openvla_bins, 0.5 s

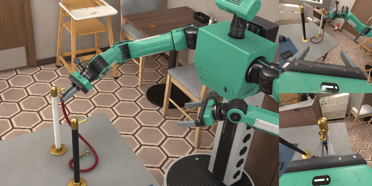R -325 19 1629, -70 69 -20, -62 -45 65, 14. L 179 85 1500, -89 9 46, 33 -56 76, 110. Camera 1209, 6 -84 -55

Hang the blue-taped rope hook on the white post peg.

127 129 128 128 128 128 117 128 128 128 128 128 128 255
